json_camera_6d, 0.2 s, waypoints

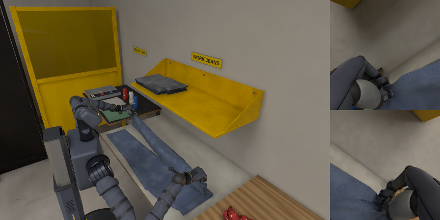R 212 413 1265, 39 62 67, 68 -69 24, 0, tips 16 34 125, 22 49 125, 8 49 126, -13 47 121, -27 49 110. L -293 41 1950, 42 64 64, -71 67 -20, 0, tips 17 -41 124, 20 -55 127, 2 -47 125, -12 -47 122, -28 -49 109. Base. Camera 1832, 1 -89 -45
{"right": {"position": [0.212, 0.413, 1.265], "rotation": [-0.620, -0.362, 0.696, 0.679, -0.692, 0.245], "gripper": 0.000, "thumb": [0.016, 0.034, 0.125], "index": [0.022, 0.049, 0.125], "middle": [0.008, 0.049, 0.126], "ring": [-0.013, 0.047, 0.121], "little": [-0.027, 0.049, 0.110]}, "left": {"position": [-0.293, 0.041, 1.950], "rotation": [0.560, 0.375, -0.738, -0.715, 0.670, -0.202], "gripper": 0.000, "thumb": [0.017, -0.041, 0.124], "index": [0.020, -0.055, 0.127], "middle": [0.002, -0.047, 0.125], "ring": [-0.012, -0.047, 0.122], "little": [-0.028, -0.049, 0.109]}, "base": [0.000, 0.000, 0.000]}

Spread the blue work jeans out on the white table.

{"right": {"position": [0.204, 0.423, 1.263], "rotation": [-0.620, -0.360, 0.697, 0.678, -0.694, 0.244], "gripper": 0.000, "thumb": [0.018, 0.066, 0.110], "index": [0.018, 0.031, 0.117], "middle": [0.005, 0.040, 0.121], "ring": [-0.013, 0.046, 0.122], "little": [-0.027, 0.050, 0.110]}, "left": {"position": [-0.308, 0.055, 1.947], "rotation": [0.562, 0.377, -0.736, -0.712, 0.673, -0.198], "gripper": 0.000, "thumb": [0.019, -0.070, 0.110], "index": [0.020, -0.034, 0.117], "middle": [0.005, -0.039, 0.121], "ring": [-0.012, -0.047, 0.122], "little": [-0.028, -0.050, 0.109]}, "base": [0.000, 0.000, 0.000]}
